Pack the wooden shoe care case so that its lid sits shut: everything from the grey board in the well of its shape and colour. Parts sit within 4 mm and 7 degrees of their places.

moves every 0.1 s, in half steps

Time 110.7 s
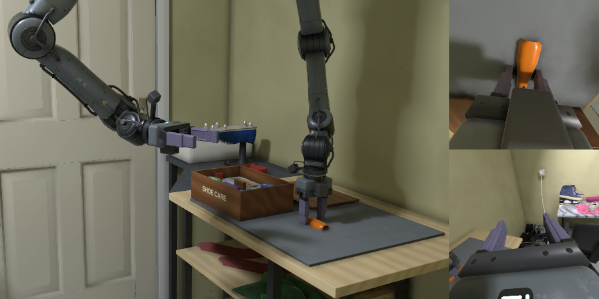C511 R493558562582500443443500418076e393502577 L568631638500600500410500457047e571504692

hold
L500500500500500500497
L500500500
L500500500500500500497
hold
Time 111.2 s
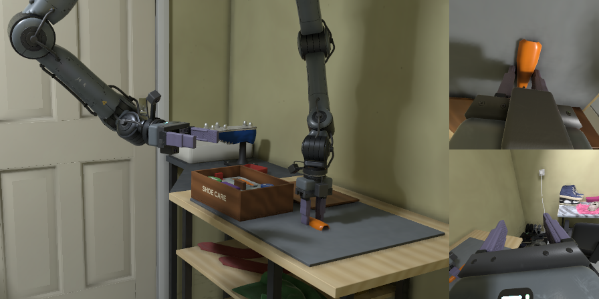C511 R493558562582500443443500418076e393502577 L568631638500600500410500457038e571504692

L500500500500500500497
hold
L500500500500500500497
hold
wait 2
L500482500500506500500
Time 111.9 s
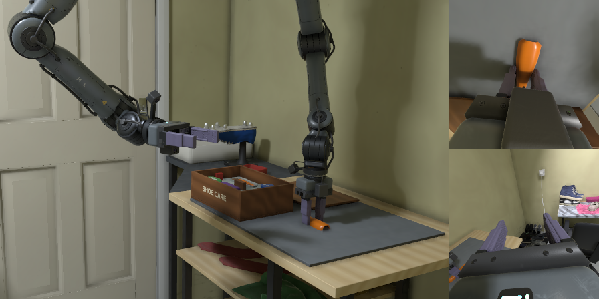C511 R493558562582500443443500418076e393502577 L568631638500600500410500457035e571504692

L499462502500516500500
L499448504500532500500e543470522
L495442505500548500500
L494442510500556500500
L489444515500558500500
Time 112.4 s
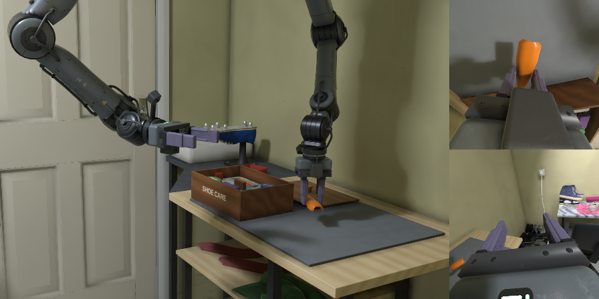C511 R493558562582500443443500418076e392502577 L567616640500600500400500496035e582496698

L487446520500558500500
L481450523500558500500
L477458531500558500500
L472464536500558500500
L469472541500558500500
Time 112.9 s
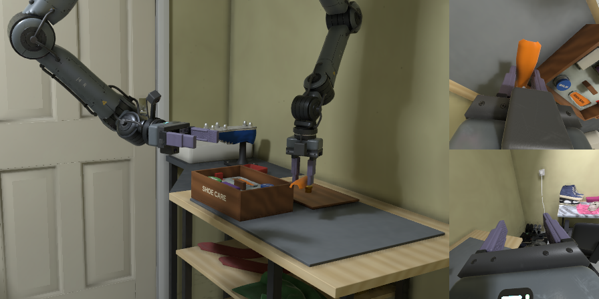C511 R493558562582500443443500418076e392502577 L560603648500600500413500550035e595485701

L466482544500560500500
L464490546500560500500
L464494546500558500500
L466498546500558500500
L464500546500560500500
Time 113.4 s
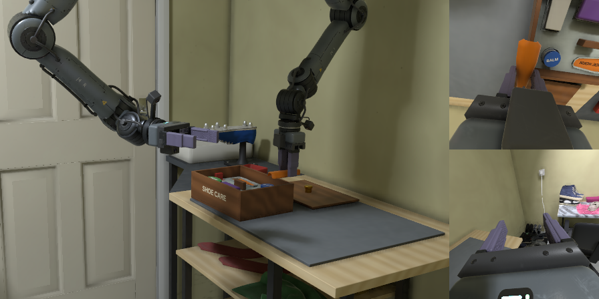C511 R493558562582500443443500418076e392502577 L550601660500600500454500589035e598481701

L465504548500560500500
L465506548500558500500
L464508546500558500500
L462508547500560500500
L462508547500560500500
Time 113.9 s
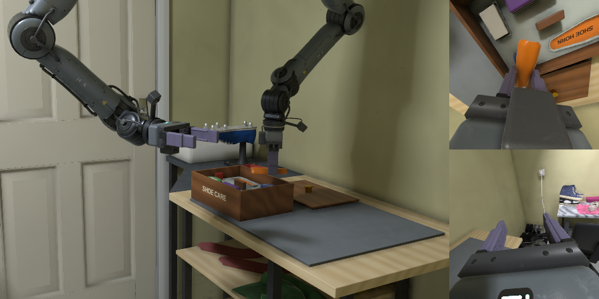C511 R493558562582500443443500418076e392502577 L540603673500600500510500600035e596483701

L465508548500560500500
L464508546500560500500
L466508546500558500500
L464508546500558500500
L465508548500558500500
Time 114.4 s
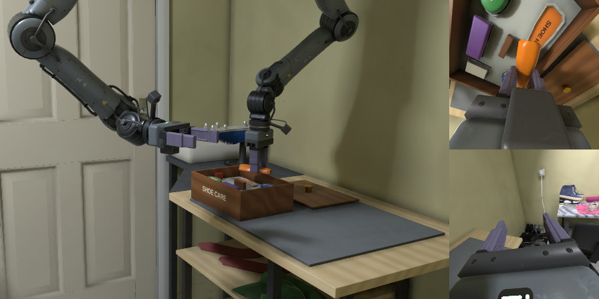C511 R493558562582500443443500418076e392502577 L530605686500600500562500579035e591488701

L466506546500556500500
L469502541500548500500
L473502534500532500500
L480502526500518500500
L489500513500508500500
